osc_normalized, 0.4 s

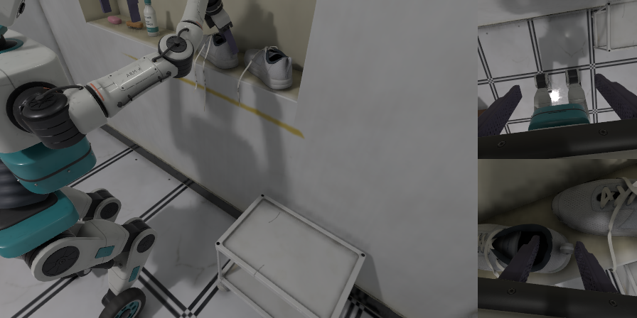R 736 -141 994, 52 0 -85, -40 -89 -24, 62. L 371 -35 1158, 0 0 -100, 0 -100 0, 128. Camera -82 -806 1369, 59 44 -68, 61 -79 2

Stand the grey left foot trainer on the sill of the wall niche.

[-0.201, -0.001, 0.291, 0.000, 0.000, 0.000, 0.04, 0.000, 0.000, 0.000, 0.000, 0.000, 0.000, -1.00]
